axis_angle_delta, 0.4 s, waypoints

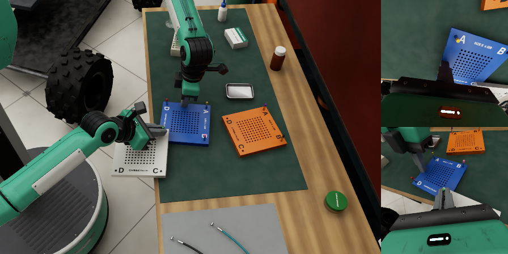R 502 276 913, 27 76 -59, 94 -34 -1, 5. L 476 417 890, -10 -9 -99, 63 -77 0, 0. Camera 926 -186 1756, -35 50 -80, 79 62 4

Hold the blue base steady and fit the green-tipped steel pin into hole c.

right position: 0.1 0.1 0.4; rotation: -0.89 0.44 -0.11 1.0; gripper: 0.0
left position: 0.0 0.0 -0.7; rotation: -0.27 0.96 -0.05 0.4
